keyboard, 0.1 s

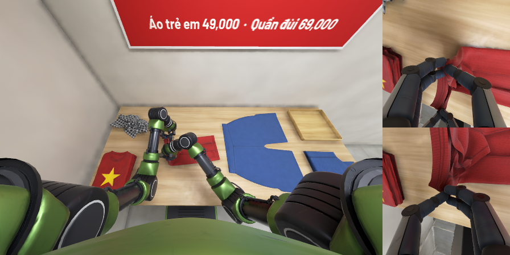R -144 748 262, -28 96 -3, 95 28 13, 0, tips 0 -5 141, 12 5 143, -12 6 143. L -163 752 410, -27 96 -4, 95 27 13, 0, tips 0 5 141, 12 -7 144, -12 -6 144. Base. Head 0 57. Camera 1678, 0 84 54, 100 0 0

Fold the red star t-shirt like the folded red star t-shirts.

R> d4 r5 j1 L> d4 r5 j1
